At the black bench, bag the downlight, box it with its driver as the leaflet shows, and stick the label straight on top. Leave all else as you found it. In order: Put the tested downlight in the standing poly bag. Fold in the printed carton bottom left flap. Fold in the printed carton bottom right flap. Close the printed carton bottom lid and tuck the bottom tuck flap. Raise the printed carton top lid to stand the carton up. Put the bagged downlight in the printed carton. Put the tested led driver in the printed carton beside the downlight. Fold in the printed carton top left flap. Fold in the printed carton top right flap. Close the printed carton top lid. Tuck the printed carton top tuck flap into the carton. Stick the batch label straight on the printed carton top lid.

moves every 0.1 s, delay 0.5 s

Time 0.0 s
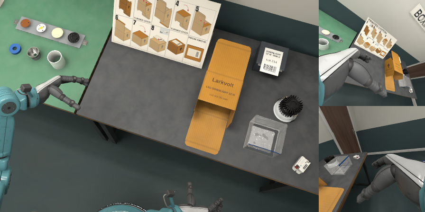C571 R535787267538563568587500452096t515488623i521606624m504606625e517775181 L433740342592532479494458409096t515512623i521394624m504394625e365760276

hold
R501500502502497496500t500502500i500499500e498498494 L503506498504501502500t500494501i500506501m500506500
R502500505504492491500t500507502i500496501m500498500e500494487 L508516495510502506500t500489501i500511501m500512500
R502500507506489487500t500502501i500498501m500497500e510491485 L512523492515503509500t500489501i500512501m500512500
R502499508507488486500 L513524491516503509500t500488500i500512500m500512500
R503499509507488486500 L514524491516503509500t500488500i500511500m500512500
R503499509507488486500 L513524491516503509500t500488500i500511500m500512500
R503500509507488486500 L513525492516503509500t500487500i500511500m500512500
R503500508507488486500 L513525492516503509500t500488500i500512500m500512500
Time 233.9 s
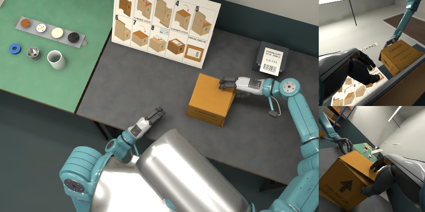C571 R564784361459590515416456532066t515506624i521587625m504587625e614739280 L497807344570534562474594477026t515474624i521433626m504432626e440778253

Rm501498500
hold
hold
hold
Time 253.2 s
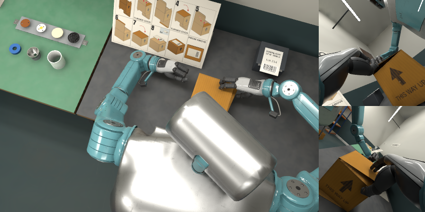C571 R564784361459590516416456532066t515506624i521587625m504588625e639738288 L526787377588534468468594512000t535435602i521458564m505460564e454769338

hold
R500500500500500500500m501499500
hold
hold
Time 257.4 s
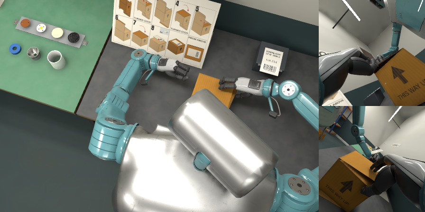C571 R563784361459590516416456532066t515506624i521587625m504588625e640738288 L527787378588534468468594512000t535435602i521458564m505460564e455769339

hold
hold
hold
hold
hold
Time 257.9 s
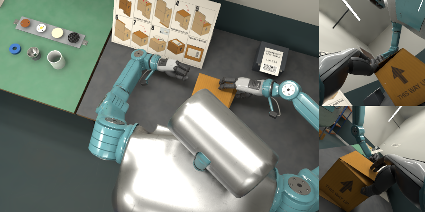C571 R563784361459590516416456532066t515506624i521587625m504588625e640738288 L527787378588534468468594512000t535435602i521458564m505460564e455769339

hold
hold
hold
hold
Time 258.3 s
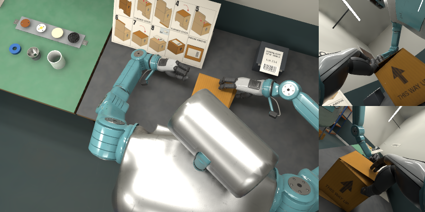C571 R563784361459590516416456532066t515506624i521587625m504588625e640738288 L527787378588534468468594512000t535435602i521458564m505460564e455769339

hold
hold
hold
hold
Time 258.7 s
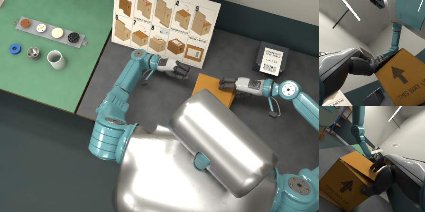C571 R563784361459590516416456532066t515506624i521587625m504588625e640738288 L527787378588534468468594512000t535435602i521458564m505460564e455769339

hold
hold
hold
hold
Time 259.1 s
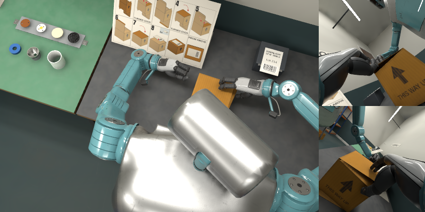C571 R563784361459590516416456532066t515506624i521587625m504588625e640738288 L527787378588534468468594512000t535435602i521458564m505460564e455769339

hold
hold
hold
hold
hold
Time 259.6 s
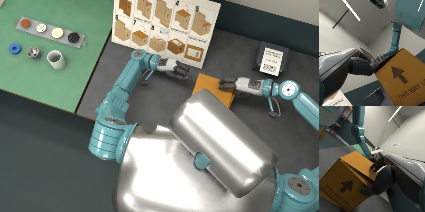C571 R563784361459590516416456532066t515506624i521587625m504588625e640738288 L527787378588534468468594512000t535435602i521458564m505460564e455769339

hold
hold
hold
hold
hold
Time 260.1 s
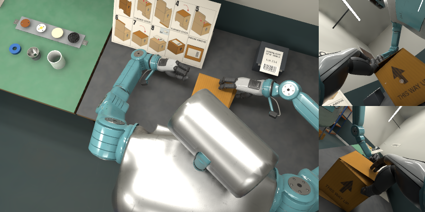C571 R563784361459590516416456532066t515506624i521587625m504588625e640738288 L527787378588534468468594512000t535435602i521458564m505460564e455769339

hold
hold
hold
Lt497502505i500503503m500502504
Lt492519516i500502504m501499508
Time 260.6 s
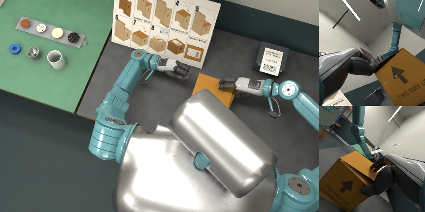C571 R563784361459590516416456532066t515506624i521587625m504588625e640738288 L527787378588534468468594512000t535435602i521458564m505460564e455769339

Lt492522515i500502504m501499508
Lt491525514i500502504m500500507
Lt490528510i500502503m500501505
Lt491529508i500502503m500502504
Lt493530505i500502503m500502504
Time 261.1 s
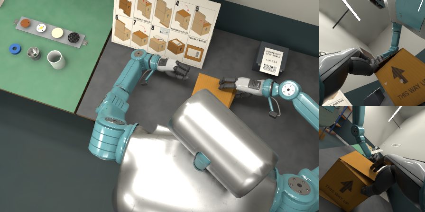C571 R563784361459590516416456532066t515506624i521587625m504588625e640738288 L527787378588534468468594512000t533439608i521460566m505461568e455769339

Lt495526501i500502503m500502504
Lt497521499i500502503m500502504
Lt498514499i499502503m500502504
Lt499509499i499502503m500502504
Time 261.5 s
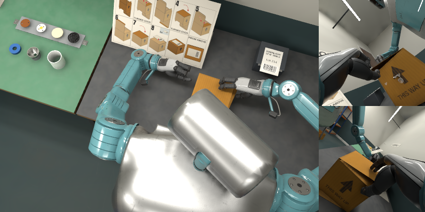C571 R563784361459590516416456532066t515506624i521587625m504588625e640738288 L527787378588534468468594512000t521472624i521462570m506461575e455769339

Lt499506499i499502504m500502504
Lt499504499i500502504m500501504
Li500501504m500501505
Lt500501500i500501504m500501505
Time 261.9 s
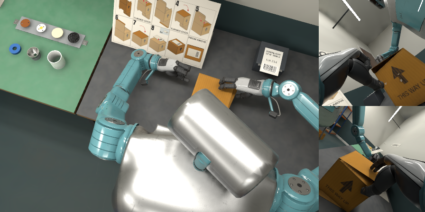C571 R563784361459590516416456532066t515506624i521587625m504588625e640738288 L527787378588534468468594512020t516499625i520465574m506464580e455769339

Li500501504m500501505
Li500501504
Li500501504m500500502
Li500501504
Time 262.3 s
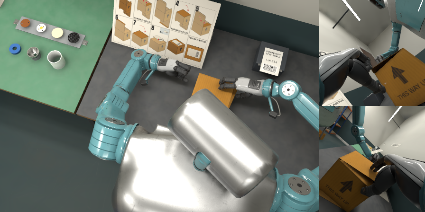C571 R563784361459590516416456532066t515506624i521587625m504588625e640738288 L527787378588534468468594512024t515505624i520467579m506466586e455769339

Li500501504
Li500501504
Li500500504
Li500500504
Li500500504
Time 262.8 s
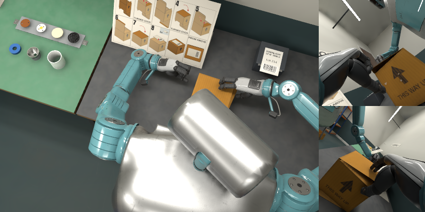C571 R563784361459590516416456532066t515506624i521587625m504588625e640738288 L527787378588534468468594512023t515506624i520468584m506466591e455769339

hold
hold
hold
hold
hold
